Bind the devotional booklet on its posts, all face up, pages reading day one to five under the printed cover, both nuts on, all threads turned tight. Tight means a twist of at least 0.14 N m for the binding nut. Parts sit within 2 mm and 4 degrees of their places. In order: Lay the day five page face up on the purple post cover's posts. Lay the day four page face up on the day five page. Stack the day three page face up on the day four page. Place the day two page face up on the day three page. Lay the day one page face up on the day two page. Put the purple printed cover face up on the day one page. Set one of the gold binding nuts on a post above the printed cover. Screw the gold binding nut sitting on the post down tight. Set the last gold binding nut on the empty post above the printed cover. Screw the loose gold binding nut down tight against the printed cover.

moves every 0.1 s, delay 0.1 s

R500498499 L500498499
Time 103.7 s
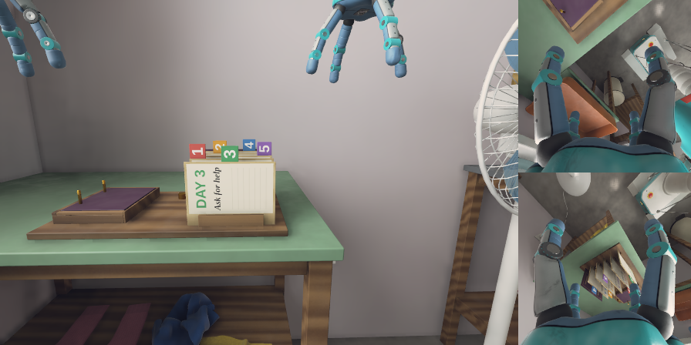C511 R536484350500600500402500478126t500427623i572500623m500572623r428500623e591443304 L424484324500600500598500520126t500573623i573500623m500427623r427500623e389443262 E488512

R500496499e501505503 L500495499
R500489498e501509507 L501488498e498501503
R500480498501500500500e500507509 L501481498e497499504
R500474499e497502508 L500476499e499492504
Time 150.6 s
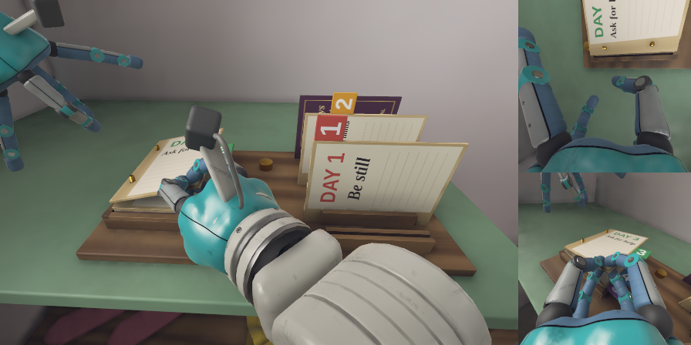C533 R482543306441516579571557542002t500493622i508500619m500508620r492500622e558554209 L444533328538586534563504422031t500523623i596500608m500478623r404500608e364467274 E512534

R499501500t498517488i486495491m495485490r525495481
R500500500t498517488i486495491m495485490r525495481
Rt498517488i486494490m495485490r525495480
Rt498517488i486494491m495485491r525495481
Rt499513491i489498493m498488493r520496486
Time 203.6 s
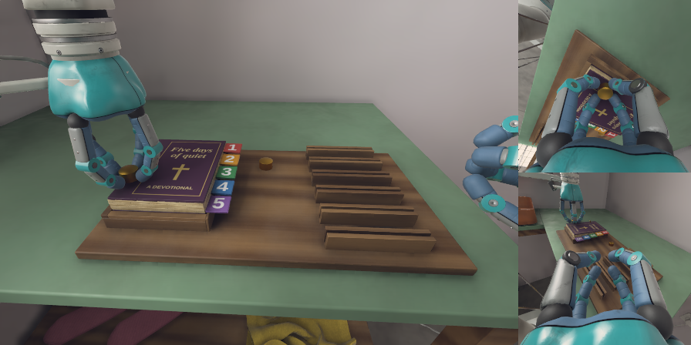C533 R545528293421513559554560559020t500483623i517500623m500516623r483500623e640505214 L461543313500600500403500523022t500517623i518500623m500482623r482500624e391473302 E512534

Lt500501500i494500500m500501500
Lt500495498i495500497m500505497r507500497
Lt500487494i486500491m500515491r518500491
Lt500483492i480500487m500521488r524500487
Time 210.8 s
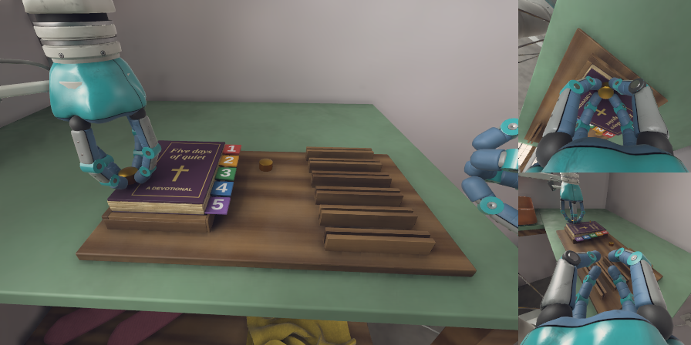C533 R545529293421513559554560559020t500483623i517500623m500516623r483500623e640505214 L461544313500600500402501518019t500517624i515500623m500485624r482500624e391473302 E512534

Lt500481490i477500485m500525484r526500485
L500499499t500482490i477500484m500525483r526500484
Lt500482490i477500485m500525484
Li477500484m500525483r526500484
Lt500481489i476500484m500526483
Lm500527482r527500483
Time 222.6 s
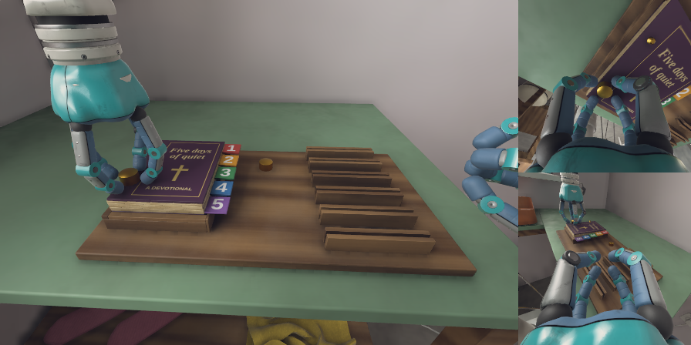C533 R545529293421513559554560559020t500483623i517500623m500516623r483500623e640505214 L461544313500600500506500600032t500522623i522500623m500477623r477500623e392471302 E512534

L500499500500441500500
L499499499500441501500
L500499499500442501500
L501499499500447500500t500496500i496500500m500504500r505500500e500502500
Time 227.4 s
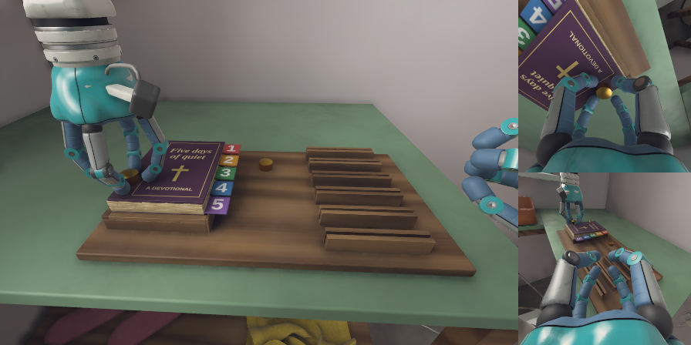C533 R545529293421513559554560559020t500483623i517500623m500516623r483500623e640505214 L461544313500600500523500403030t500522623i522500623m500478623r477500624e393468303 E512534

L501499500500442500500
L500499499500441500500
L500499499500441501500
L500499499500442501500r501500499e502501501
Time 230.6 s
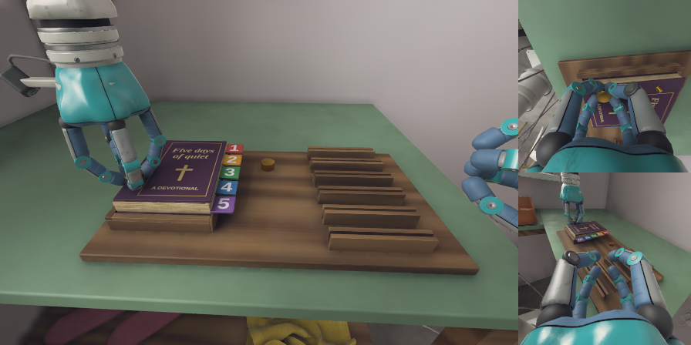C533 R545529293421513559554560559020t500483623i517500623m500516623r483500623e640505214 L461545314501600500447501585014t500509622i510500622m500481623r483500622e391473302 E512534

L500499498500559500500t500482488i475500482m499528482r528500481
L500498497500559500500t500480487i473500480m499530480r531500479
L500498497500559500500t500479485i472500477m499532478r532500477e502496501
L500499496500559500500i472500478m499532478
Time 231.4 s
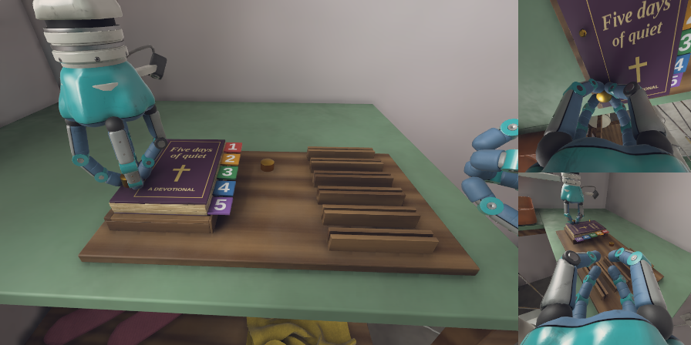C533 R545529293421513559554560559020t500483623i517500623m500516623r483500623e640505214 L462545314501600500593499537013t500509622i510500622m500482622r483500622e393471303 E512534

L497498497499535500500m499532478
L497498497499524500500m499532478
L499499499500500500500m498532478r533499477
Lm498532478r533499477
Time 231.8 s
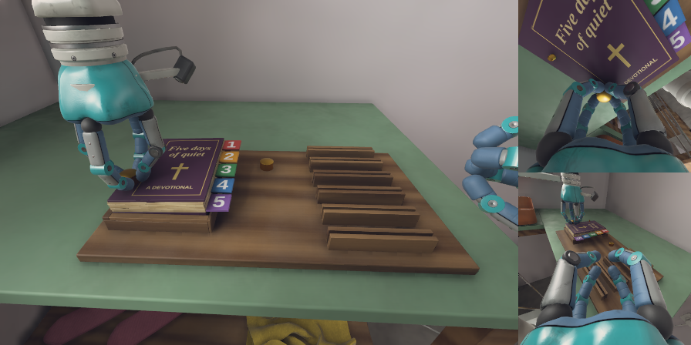C533 R545528293421513559554560559020t500483623i517500623m500516623r483500623e640505214 L462544313501600500600499492013t500508622i510500622m500481622r483500622e393469303 E512534

L499498499t499480486m498532478
Lt499480486m498532478r533499477
Lt499480486i472499479m498532478r533499477
Lt499480486i472499479m498532478r533499477
L499498499500502500500t499480486i472499479m498532478r533499477
L499498499500507500500t499480486i472499479m498532478r533499477
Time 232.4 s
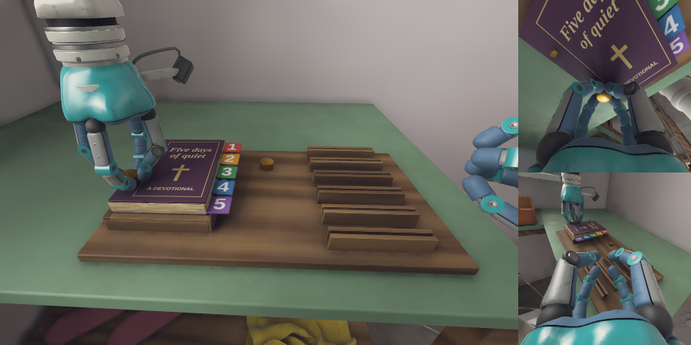C533 R545528293421513559554560559020t500483623i517500623m500516623r483500623e640505214 L462544314501600500600499499013t500509622i510500622m500481622r483500622e394469303 E512534

L499498499501509500500t499480486i473499478m498533477r533499476
L499498499501509500500t499480486i473499478m497533477r533499476
L498498499500506500500t499480486i472499478m497532477r533499476
L498498499500503500500t499480486i472499478m497532477r532499476
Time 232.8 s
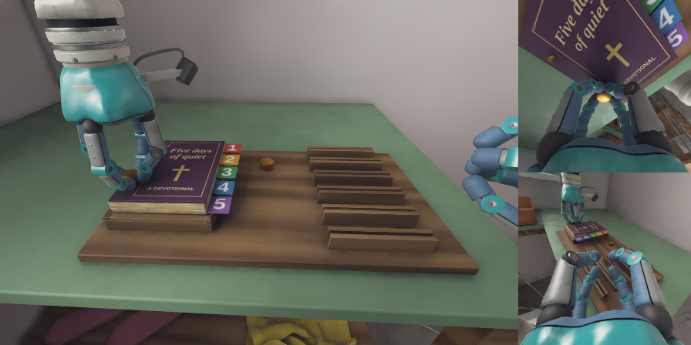C533 R545528293421513559554560559020t500483623i517500623m500516623r483500623e640505214 L463545314501600500599499487014t500509622i510500622m500481622r483500622e394469303 E512534

Lt499480486i472499478m497533477r532499476
Lt499481486i472499478m497533477r532499476
Lt499481487i473499480m498532479r531499478
Lt500491495i486499492m498517492r517499492
Lt500501500i499500500m500500501r501500500
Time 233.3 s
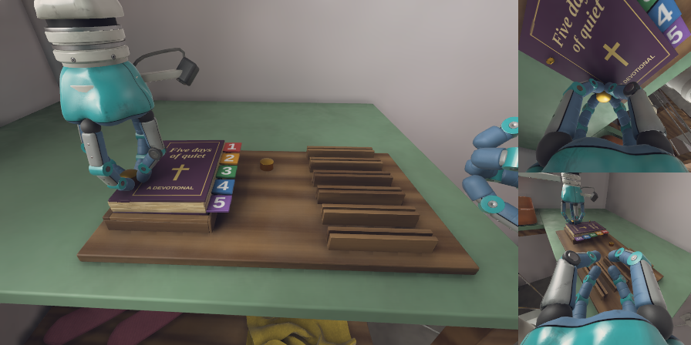C533 R545528293421513559554560559020t500483623i517500623m500516623r483500623e640505214 L463545314501600500599499485014t500508622i510500622m500481623r483500622e394469303 E512534

L499497499t500502500i501500500m500499500r499500500
Lt500502499i502500499m500497499r498500499
Lt500502499i503500499m500497499r497500499
Lt500509500i509500500m500493500r493500500
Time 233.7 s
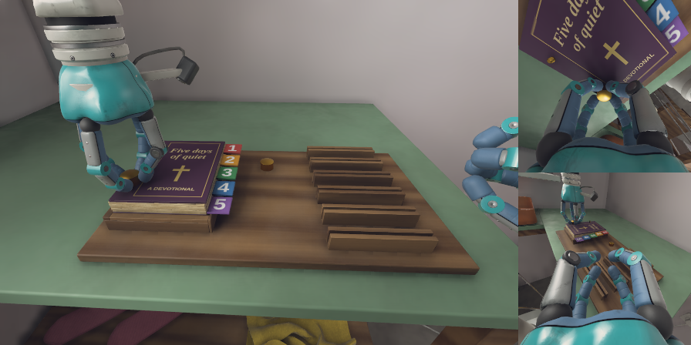C533 R545528293421513559554560559020t500483623i517500623m500516623r483500623e640505214 L462544314501600500599499485020t500512622i513500622m500479623r480500623e394469303 E512534

Lt500512500i510500500m500495500
Lt500508501i507500501m500499501r497500501
Lm500503500r502500500
hold
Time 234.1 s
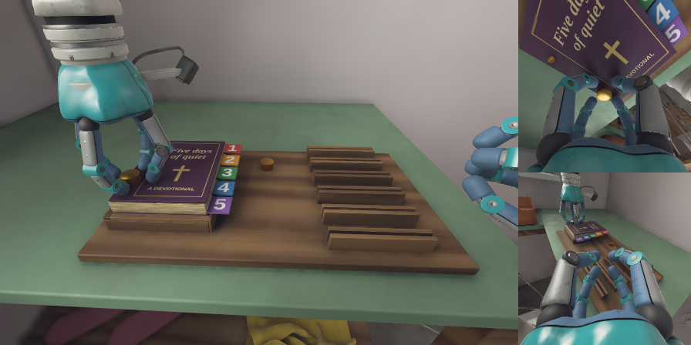C533 R545528293421513559554560559020t500483623i517500623m500516623r483500623e640505214 L462544314501600500599499485035t500523623i521500623m500474623r475500623e394469303 E512534

hold
L499498500
L499496500m500501500
L500493499
L501489499
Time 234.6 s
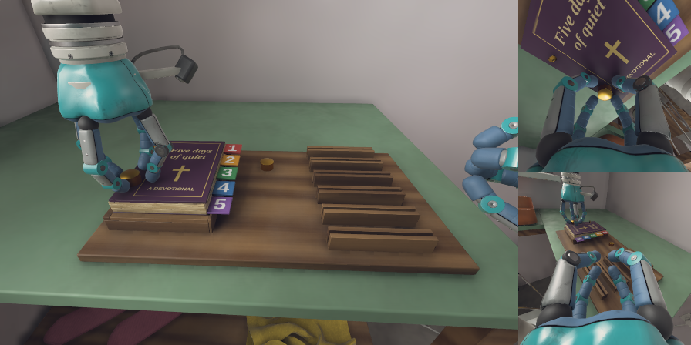C533 R545528293421513559554560559020t500483623i517500623m500516623r483500623e640505214 L462544314501600500599499485032t500523623i522500623m500477623r477500623e393469303 E512534

L503484501
L511482506500492500500
L523485512500481500500
L536490518500472500500e535498516
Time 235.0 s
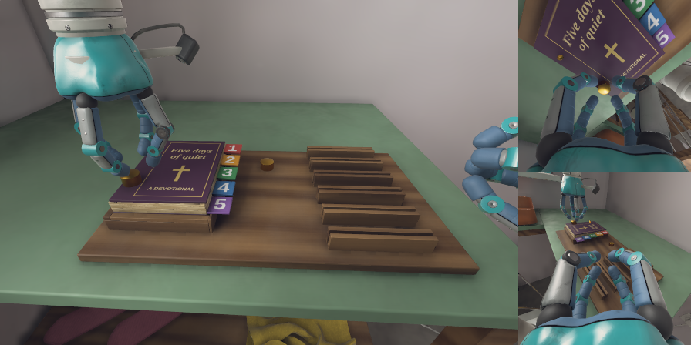C533 R545528293421513559554560559020t500483623i517500623m500516623r483500623e640505214 L464538315501600500599499489032t500523623i522500623m500477623r477500623e395466304 E512534

L545495523500466501500
L548498525500463501500
L549499525501463500500
L546502524501466500500
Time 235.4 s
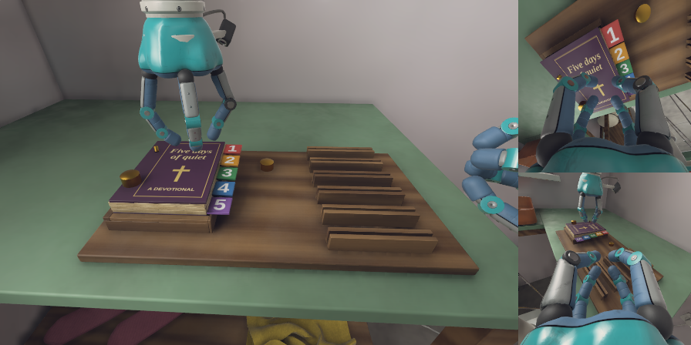C533 R545529293421513559554560559020t500483623i517500623m500516623r483500623e640505214 L482536324500600500593500537032t500523623i522500623m500477623r477500623e413467311 E512534

L542507521501471500500
L533512517501479500500
L524515513501487500500
L514512507501494500500
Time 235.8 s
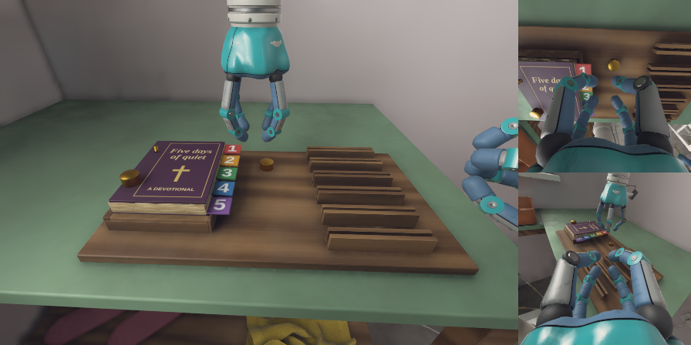C533 R545529293421513559554560559020t500483623i517500623m500516623r483500623e640505214 L500539334500600500569500572032t500523623i522500623m500477623r477500623e432471313 E512534

L505505502
L500500500
L499499499500500499500
hold
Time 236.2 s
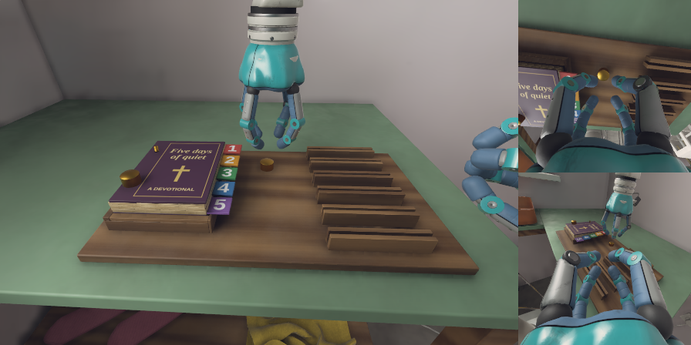C533 R545529293421513559554560559020t500483623i517500623m500516623r483500623e640505214 L504543336500600501565500576032t500523623i522500623m500477623r477500623e437474313 E512534

L500498500500500500500
L499501501
L499505502
L498510502
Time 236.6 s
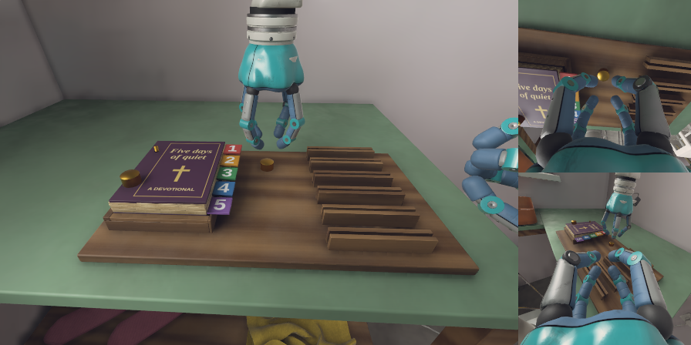C533 R545529293421513559554560559020t500483623i517500623m500516623r483500623e640505214 L504543336500600500565500576032t500523623i522500623m500477623r477500623e437474313 E512534

L499512501
L500513500
L500514500
L499513500
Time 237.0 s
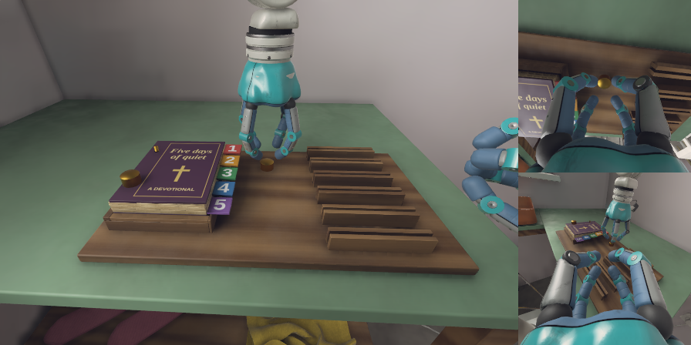C533 R545529293421513559554560559020t500483623i517500623m500516623r483500623e640505214 L504548337500600500565500576032t500523623i522500623m500477623r477500623e438477313 E512534

L499511499
L500507499
hold
hold
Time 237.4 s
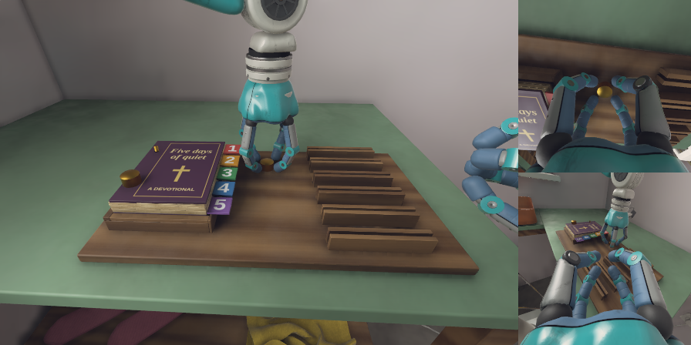C533 R545529293421513559554560559020t500483623i517500623m500516623r483500623e640505214 L504554337500600500565500576032t500523623i522500623m500477623r477500623e438480312 E512534

Lt500495500i495500500m500504500r504500500
hold
Lt500495500i495500500m500505500r504500500
Lt500495500i495500500m500505500r505500500
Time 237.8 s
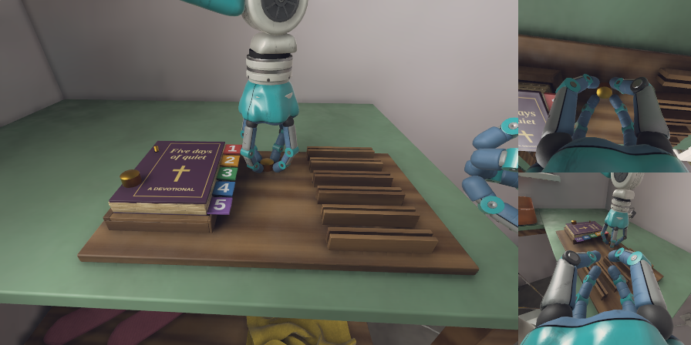C533 R545529293421513559554560559020t500483623i517500623m500516623r483500623e640505214 L504554337500600500565500576024t500518623i518500623m500480623r480500623e438480312 E512534

Lt500495500i495500500m500505500r505500500
Lt500495500i495500500m500505500r505500500
Lt500496498i493500497m500507497r506500497
Lt500489493i483500490m500518490r517500490
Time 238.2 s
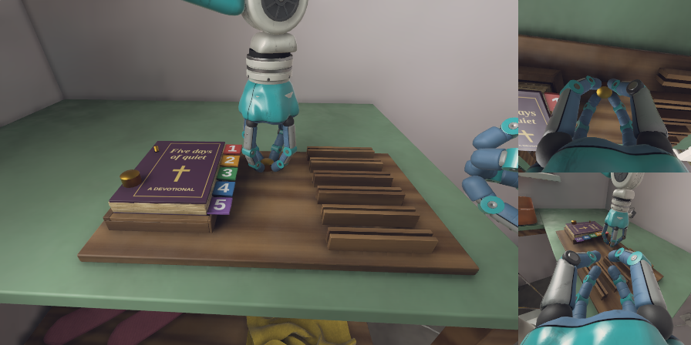C533 R545529293421513559554560559020t500483623i517500623m500516623r483500623e640505214 L504554337500600500565500576018t500515624i515500624m500483624r483500624e438480312 E512534

Lt500482488i474500482m500527482r526500483
Lt500481488i473500481m500527481r527500482
L500499499
Lm500526483r526500483
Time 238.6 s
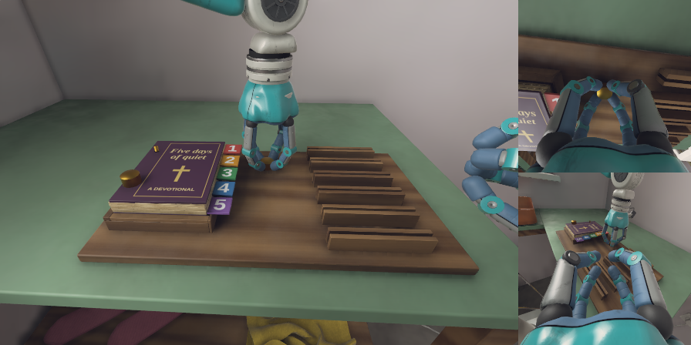C533 R545529293421513559554560559020t500483623i517500623m500516623r483500623e640505214 L504554337500600500565500576015t500514622i514500622m500485622r485500622e438480312 E512534

hold
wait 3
L500493499
L500486499
L499478500
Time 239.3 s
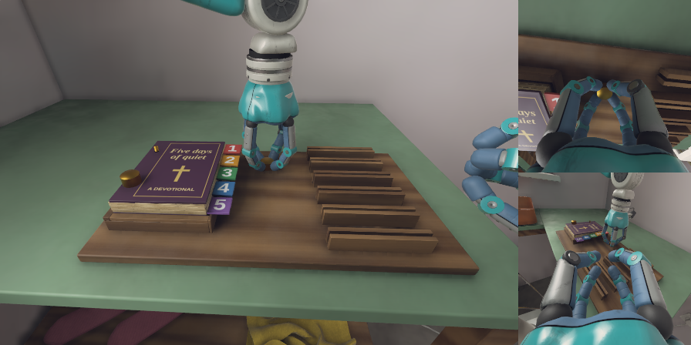C533 R545529293421513559554560559020t500483623i517500623m500516623r483500623e640505214 L504553337500600500565500576015t500514622i514500622m500485622r485500622e438480312 E512534

L497472500500498500500
L492470499499487500500
L487472498500473500500
L481477498500462500500
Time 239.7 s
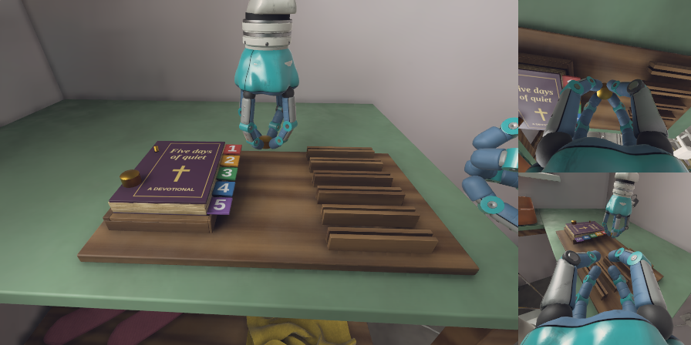C533 R545529293421513559554560559020t500483623i517500623m500516623r483500623e640505214 L502543337500600500559500581015t500514622i514500622m500485622r485500622e435474313 E512534

L476482497500455500500
L473488497500453500500e472487498
L471493497500454500500e472489497
L470497497500455500500e471494496
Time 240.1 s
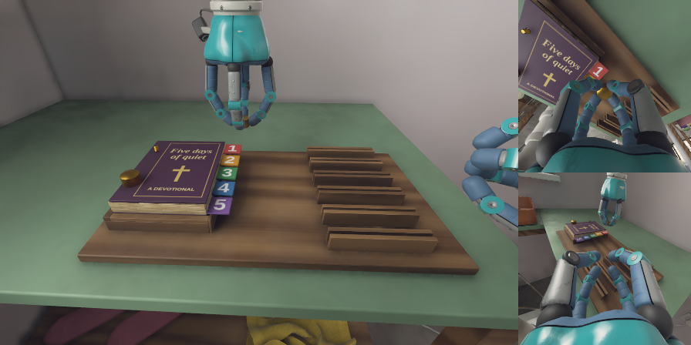C533 R545528293421513559554560559020t500483623i517500623m500516623r483500623e640505214 L492535336500600500500500600015t500514622i514500622m500485622r485500622e425468313 E512534

L469500497500455500500e472494495
L469501497500455500500e472496494
L469500497500455500500e472497492
L468501497500455500500e473498492
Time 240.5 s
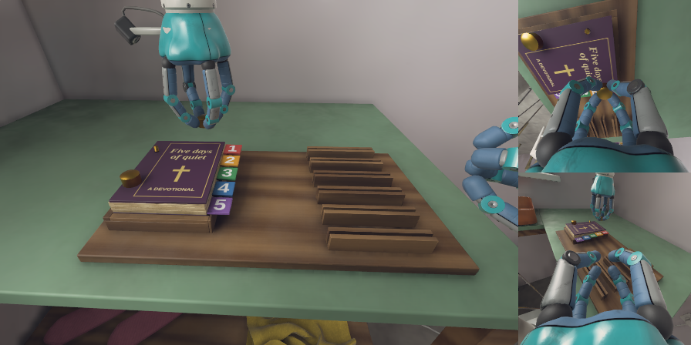C533 R545529293421513559554560559020t500483623i517500623m500516623r483500623e640505214 L479535335500600501437500578015t500514622i514500622m500485622r485500622e413465310 E512534

L469501497500456500500e474497491
L475501497500458500500e479498492
L481500498500462500500e484496493
L488499499499475500500
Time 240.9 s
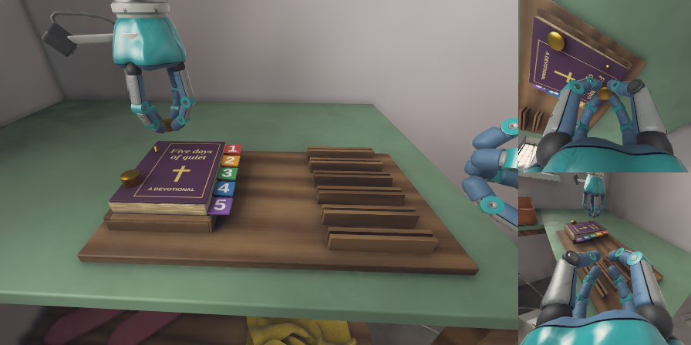C533 R545529293421513559554560559020t500483623i517500623m500516623r483500623e640505214 L467536334500600501405500531015t500514622i514500622m500485622r485500622e402464307 E512534

L494498499499488500500
L498498499500495500500
hold
hold
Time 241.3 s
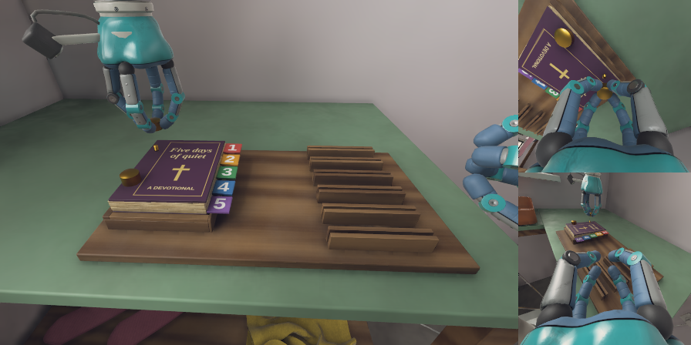C533 R545528293421513559554560559020t500483623i517500623m500516623r483500623e640505214 L463536334500600500400500498015t500514622i514500622m500485622r485500622e399463305 E512534

hold
L498504498
L497508496
L498510496
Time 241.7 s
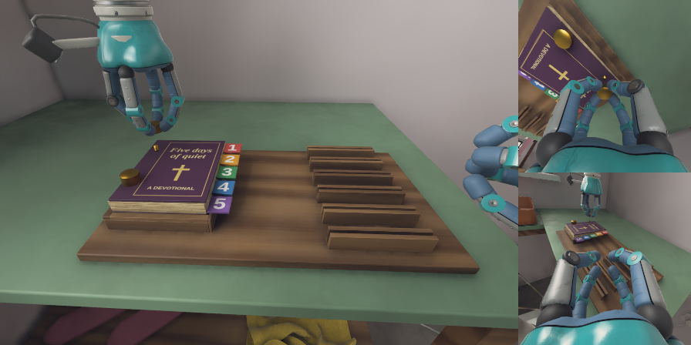C533 R545528293421513559554560559020t500483623i517500623m500516623r483500623e640505214 L463537333500600500400500498015t500514622i514500622m500485622r485500622e399463305 E512534

L499509498
L499507499
L499504499
L500504499
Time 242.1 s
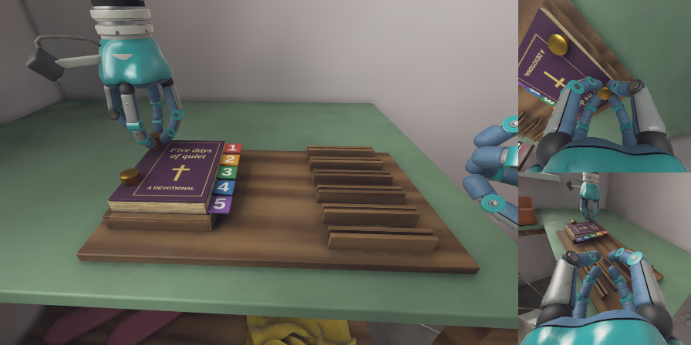C533 R545528293421513559554560559020t500483623i517500623m500516623r483500623e640505214 L462541333500600500400500498015t500514622i514500622m500485622r485500622e399465305 E512534

L500504499
L500504500
L500503500
hold
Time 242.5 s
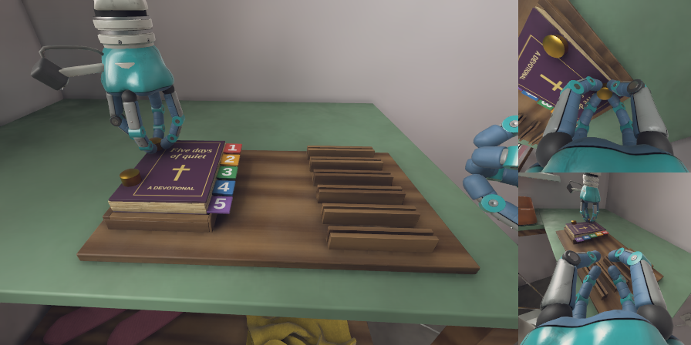C533 R545528293421513559554560559020t500483623i517500623m500516623r483500623e640505214 L462543333500600500400500498015t500514622i514500622m500485622r485500622e399467306 E512534

hold
L500502499500514500500t500480487i472501480m499528481r528501481
L500502499500531500500t500478486i470501478m499530479r530501479
L500501499500544500500t500478485i470501477r530501478
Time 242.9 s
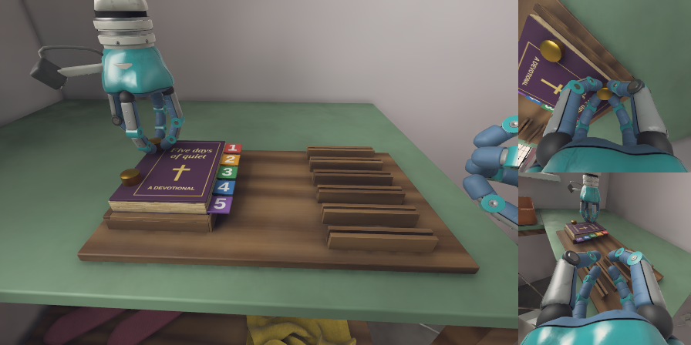C533 R545528293421513559554560559020t500483623i517500623m500516623r483500623e640505214 L462543333500600500400500506015t500514622i513500622m500485622r485500622e399467306 E512534

L500501499500553500500i470501477m499530478r530501478
L500501499500558500500
L500501499500559500500e500499500
L500501499500559500500
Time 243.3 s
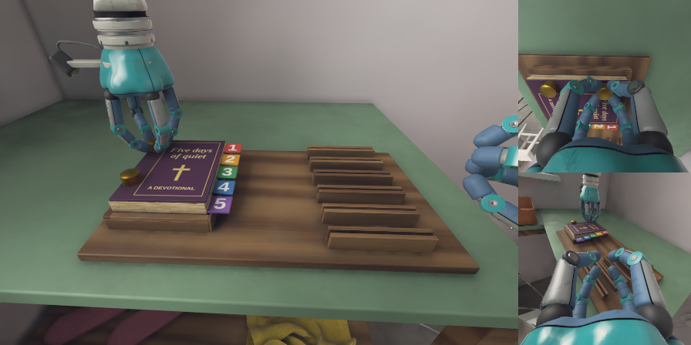C533 R545528293421513559554560559020t500483623i517500623m500516623r483500623e640505214 L462543333500600501439499579015t500513622i513500622m500485622r485500622e398468306 E512534

L500501499499559501500
L500501498499559501500
L500501498500559500500
L500501498500559500500
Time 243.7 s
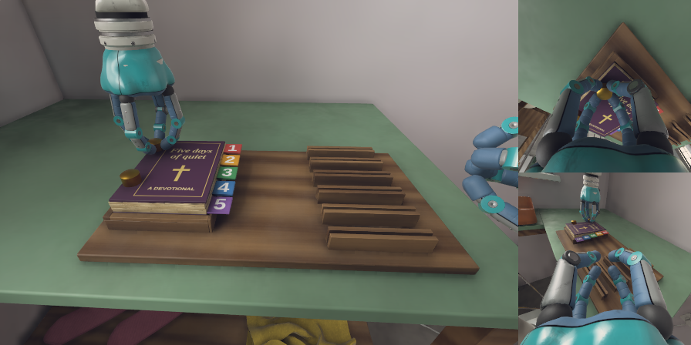C533 R545528293421513559554560559020t500483623i517500623m500516623r483500623e640505214 L462544333500600500510500599015t500513622i513500622m500485622r485500622e399468306 E512534

L500501498500559500500e500499500
L500501498499559500500
L499501498499559501500
L499501498500559501500
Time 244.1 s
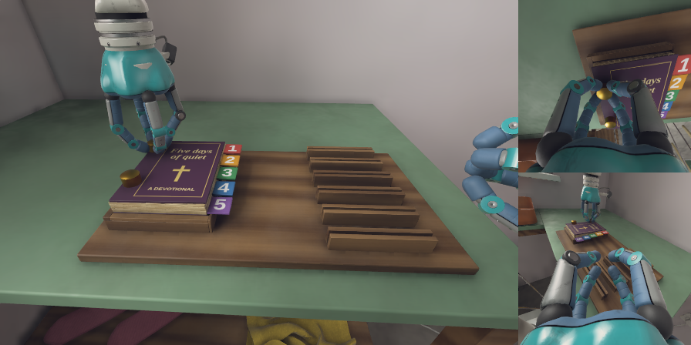C533 R545529293421513559554560559020t500483623i517500623m500516623r483500623e640505214 L462544333500600500588499547015t500513622i513500622m500485622r485500622e399467306 E512534

L499501498500559500500
L499501498499559500500
L499501498499559501500e502499501
L499501499500559501500
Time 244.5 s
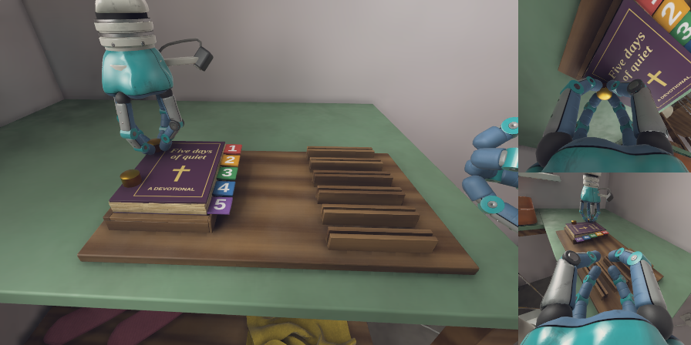C533 R545528293421513559554560559020t500483623i517500623m500516623r483500623e640505214 L462544333500600500593500463014t500513622i513500622m500485622r485500622e398468306 E512534

L499501499500559500500
L498501499500559500500
L499501499500559500500
L499501499500559501500
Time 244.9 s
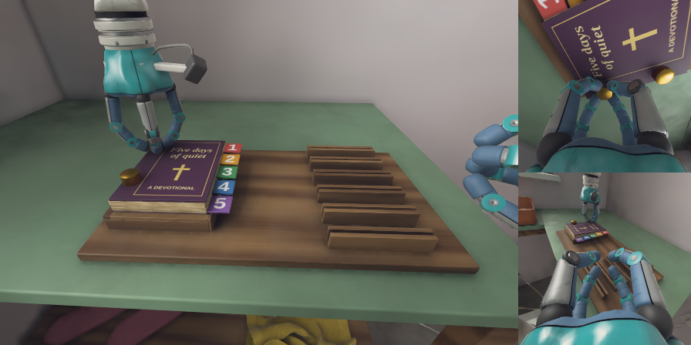C533 R545528293421513559554560559020t500483623i517500623m500516623r483500623e640505214 L462543333500600501531501405014t500513622i513500622m500485622r485500622e398468306 E512534

L499500500500559501500e500498500
L499500500500559501500
L499501500500557500500t500483490i476501485m499524485r524501486
L499501500500549500500t500494497i491500496m500509496r509500496
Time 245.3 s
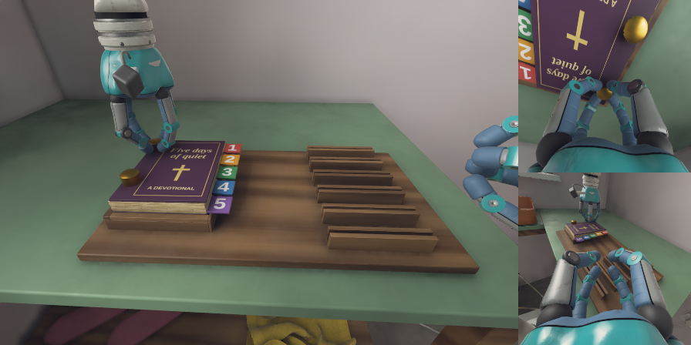C533 R545528293421513559554560559020t500483623i517500623m500516623r483500623e640505214 L462544333500600501447501415015t500513622i513500622m500485622r485500622e399468306 E512534

L500500500500535500500t500501500i501500500m500499500r499500500
L500501500500507501500t500502500i502500500m500498500r498500500
L500501500500479500500t500503500i502500500m500497500r497500500
L500500499500458500500t500503500i503500500m500496500r497500500e500498500
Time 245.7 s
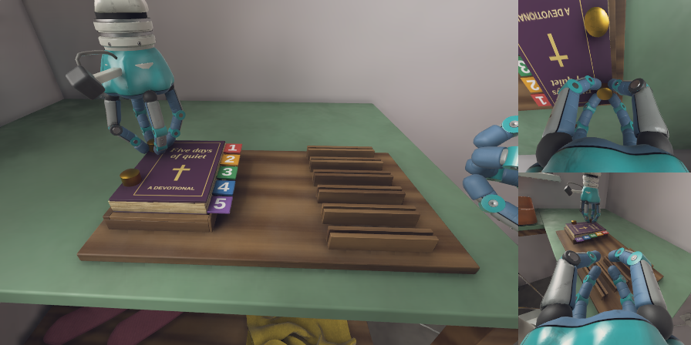C533 R545528293421513559554560559020t500483623i517500623m500516623r483500623e640505214 L462544333500600501424500435020t500516623i516500623m500483623r483500622e398468306 E512534

L499499499500446500500t500505500i506500500m500495500r495500500
L500498499500442500500i506500500r496500500
L500499500500442499500i504500500
L500499500500442499500t500502500e500498500
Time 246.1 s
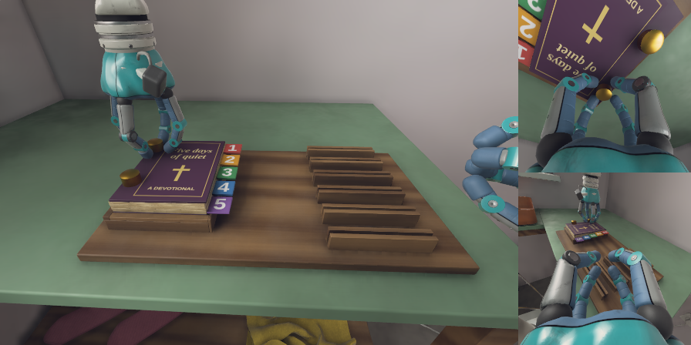C533 R545528293421513559554560559020t500483623i517500623m500516623r483500623e640505214 L462544333500600500493500400029t500521623i522500623m500478623r478500622e399468306 E512534

L500498499500441500500r499500501
L500498499500441500500
L500499499500442500500
L499499500500442500500
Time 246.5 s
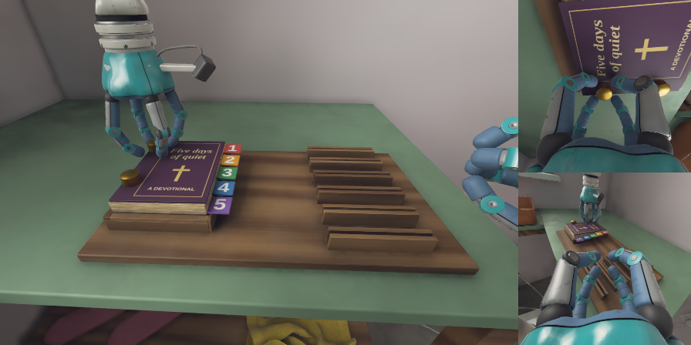C533 R545529293421513559554560559020t500483623i517500623m500516623r483500623e640505214 L462544333500600500572500431031t500523623i522500623m500478623r477500623e399468306 E512534

L500499500500441500500
L500499499501441500500e500497500
L500499499501442500500
L500498499500442500500
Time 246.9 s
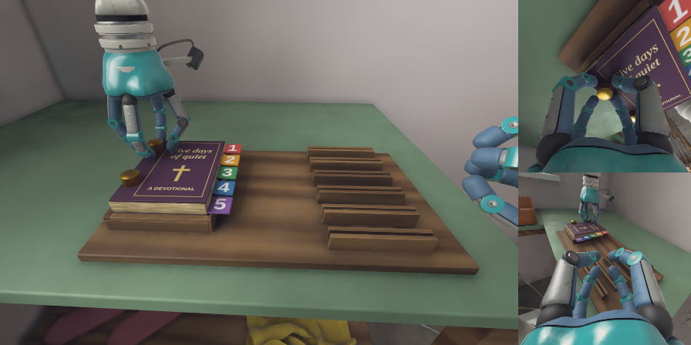C533 R545528293421513559554560559020t500483623i517500623m500516623r483500623e640505214 L462544333500600501599500511032t500523623i522500623m500478623r477500623e399468306 E512534

L500499500500441500500
L500499500500441500500
L500499499500442500500e500498500
L500499499500442500500
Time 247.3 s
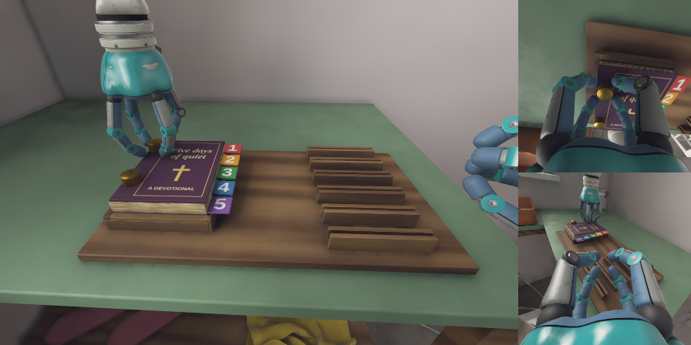C533 R545528293421513559554560559020t500483623i517500623m500516623r483500623e640505214 L462544333500600500555500583032t500523623i522500623m500478623r477500623e399468306 E512534

L500499499501441500500
L500499499501441500500
L499499500500442500500e500498500
L499499500500442500500
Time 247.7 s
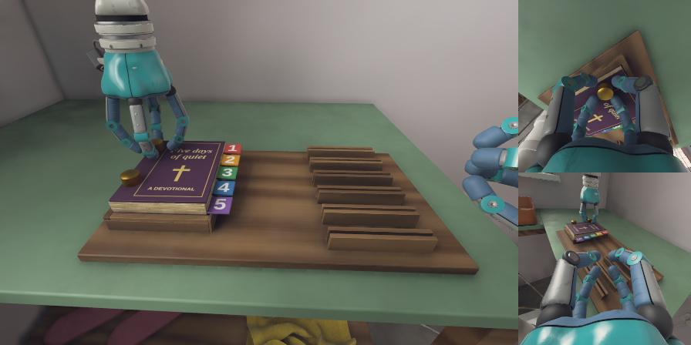C533 R545528293421513559554560559020t500483623i517500623m500516623r483500623e640505214 L462544333500600500472500596032t500523623i522500623m500478623r477500623e399468306 E512534

L500499500500441500500
L500499499500441500500
L500499499500443500500t500497501i497500501m500503501r504500500
L500499499500451500500t500496501i496500501m500504501r505500500
